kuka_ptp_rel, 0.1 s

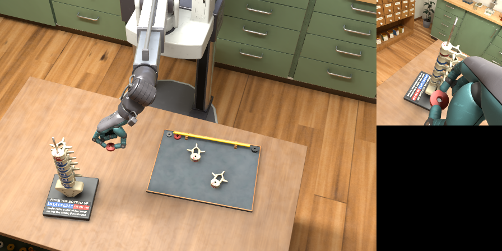R joints -16 105 205 -35 -88 98, 792 100 302, 35 14 -92, 19 -98 -7, 8, tips 18 27 105, 18 67 105, 7 32 73, -8 28 66, -17 31 59. Torso joints 630. Base. Camera 1570 564 1615, -58 -15 -80, -29 96 3

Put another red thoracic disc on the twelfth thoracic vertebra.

PTP_REL {A1 1.55, A2 1.05, A3 7.0, A4 0.53, A5 -0.05, A6 -1.82}
GRIP(0.0)
